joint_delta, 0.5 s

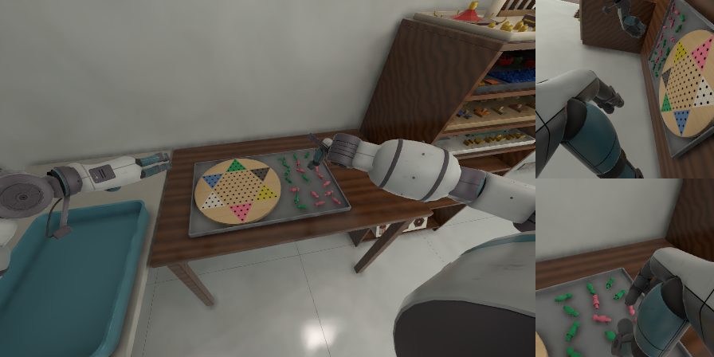R joints 30 69 -21 119 22 -71 110, 658 -476 138, 39 20 -90, 52 -85 4, 11, tips 24 35 133, 26 79 135, 9 54 93. L joints 63 51 -42 115 79 -40 -66, 731 112 266, 72 -23 -66, 11 97 -22, 119, tips 21 14 152, 30 -130 154, 6 -130 154. Torso joints 480. Base. Camera 188 -36 684, 62 -30 -72, -44 -90 0

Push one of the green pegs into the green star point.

R472394505488360384673497t500503500i500499500m500500499 L500501500501498499503500t500500500i500500500m500500500 B500500500
